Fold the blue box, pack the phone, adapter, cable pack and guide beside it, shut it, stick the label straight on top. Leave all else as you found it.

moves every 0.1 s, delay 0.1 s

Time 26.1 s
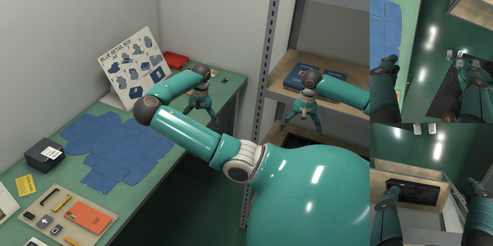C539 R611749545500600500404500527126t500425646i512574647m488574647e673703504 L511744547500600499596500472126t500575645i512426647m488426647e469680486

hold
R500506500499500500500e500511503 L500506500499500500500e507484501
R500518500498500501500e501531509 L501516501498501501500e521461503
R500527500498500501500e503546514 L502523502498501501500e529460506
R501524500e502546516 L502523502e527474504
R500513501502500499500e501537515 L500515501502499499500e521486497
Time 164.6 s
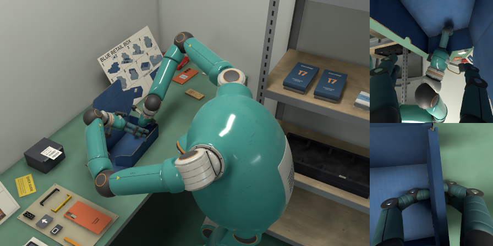C539 R443798601467590528549491586004t500490627i512512631m488512629e497699632 L443765573558558557434494575126t500575646i512426646m488426647e433747472

L511506516499493493500
L516514522500496496500
L520519525
L516517520
L510512513
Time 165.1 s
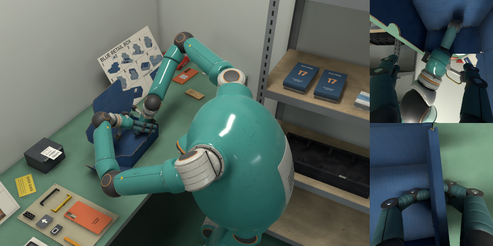C539 R443798601467590528549491586004t500490627i512512631m488512629e497699632 L451770583559552561427503568126t500575646i512426646m488426647e437752477

L504506506
L501502502
hold
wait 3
L499500499
hold
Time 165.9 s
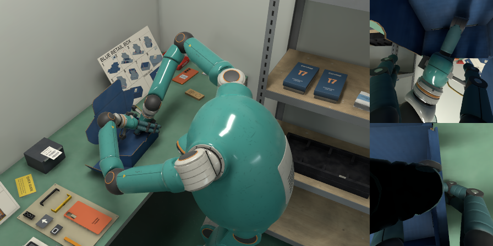C539 R443798601467590528549491586004t500490627i512512631m488512629e497699632 L453774587559552561427503568126t500575646i512426646m488426647e438753480

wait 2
Rt500512491i500486492m500491495
Rt500509494i500489495m500494498
Rt500507495i500491495m500495498
Rt500506496i500492496m500497499
Rt500505497i500493497 L500500500
Rt500504497m500498499
Rt500503498i500494498
Rm500498500
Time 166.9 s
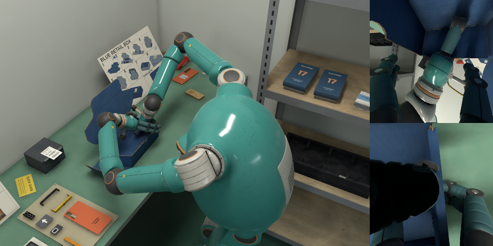C539 R443798601468590528550491586005t500490627i512512631m488513630e497699632 L453774587559552561427503568126t500575646i512426646m488426647e438753480

Ri500495498m500499500 L501502502
L504504505
L504506505
L502508502
L501508501499500499500
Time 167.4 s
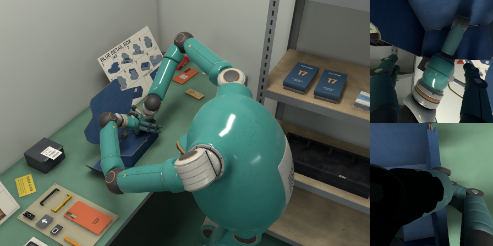C539 R443798601468590529550491586006t500490627i512512631m488513630e497699632 L454775588559553561427503568126t500575646i512426646m488426647e439753481

L500506501498500498500
Rt500503499 L500505501497500498500
L501508501496500497500
L501510501495500496500t500499500
L500512500494500496500
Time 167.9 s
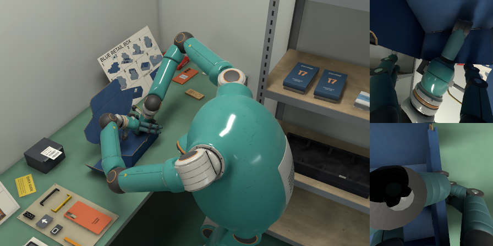C539 R443798601468590529550490586006t500490627i512512631m488513630e497699632 L455777589560552561427505568126t500576645i512426646m488426647e440754482

L499513500494500496500
Lt500497501
R499501499
Lt500497501
hold
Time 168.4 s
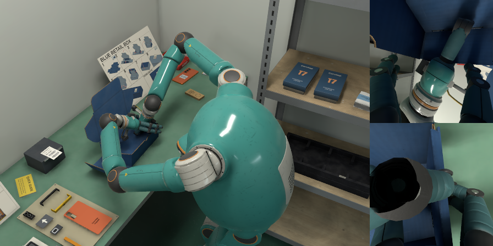C539 R443798601468590529550490586006t500490627i512512631m488513630e497699632 L455777589560551561427505568126t500576645i512426646m488426647e440754483

Lt500496502
hold
L499512498
L499512497t500496502
L499512496t500496502
L498513496
L498514497t500495502
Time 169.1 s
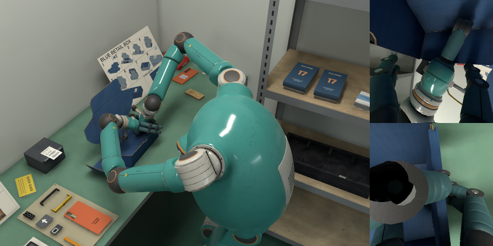C539 R443798601468590529550490586006t500490627i512512631m488513630e497699632 L455777589560551561427505568126t500576645i512426646m488426647e440754482

L498515497
L499516497t500495502
hold
hold
L499515497t500494502
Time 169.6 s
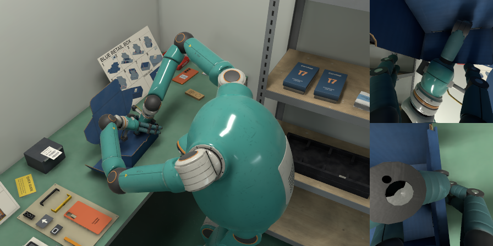C539 R443798601468590529550490586006t500490627i512512631m488513630e497699632 L455777588560551561427504568126t500576645i512426646m488426647e440754482

hold
hold
Rt500507495i500491496m500495497 L499505497495499498500e501502501
Rt500512491i500486493m500490495 L499497497498499501500t500491502i500505500m500504500
Rt500515489i500483491m500487493 L496492492499499501500t500486501i500512500m500512500
Rt500515489 L492489486i500512500
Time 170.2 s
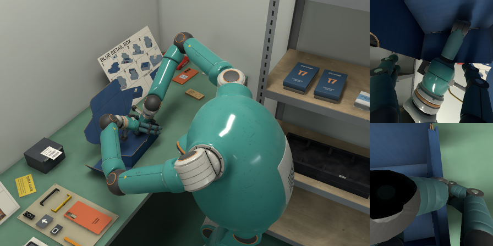C539 R443798601468590528550490586005t500490627i512512631m488513629e497699632 L454776588559553562427502568125t500570646i512429647m488428647e440755481

Rt500516488m500487493 L489490481498498499500t500492499i500511500m500511500
Ri500483490 L487491479497496499500t500494499i500511500m500510500
L485492477497494499500i500511500m500511500
L484492476497494499500t500495500i500504500m500509500
L482493476497494499500t500494500i500504500m500504500
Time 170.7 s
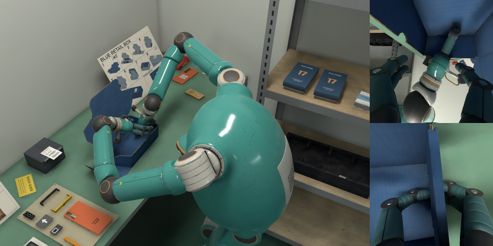C539 R443798600467590528549491586004t500490627i512511631m488512630e497699632 L447771576554555564422504562094t500558646i512447647m488446647e436753470

L481495477498494500500t500498501
L480498478497493500500t500490501i500513500m500510500
L479499479496492500500t500498500i500502500m500501500
L479501480497491500500t500498499
L478503480497491500500t500501499
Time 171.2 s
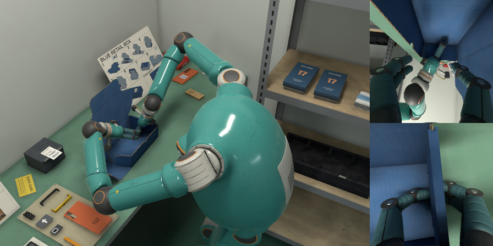C539 R443798600467590528549491586004t500490627i512511631m488512630e497699632 L436768564545559567414508551080t500550646i512454647m488453647e433751457

L479504480497493500500
L481505479497495500500
L483507477498497500500
L484508477
L487507481
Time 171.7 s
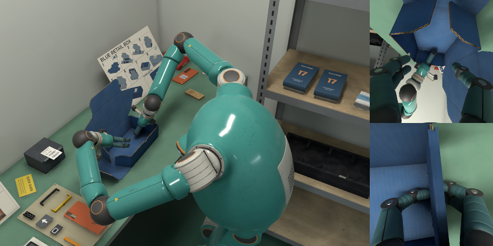C539 R443798600467590528549491586004t500490627i512511631m488512630e497699632 L425771552538562569409509541084t500551646i512450647m488450647e432750446

L491505486
L496503493
L499502498
hold
hold
